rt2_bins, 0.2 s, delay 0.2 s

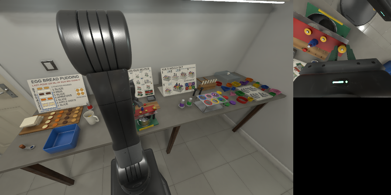R 378 -44 150, -1 0 -100, -64 77 1, 26. Base. Camera -88 -23 685, 74 -20 -65, -27 -96 0

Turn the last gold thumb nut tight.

0 128 128 128 129 128 120 159 128 128 128
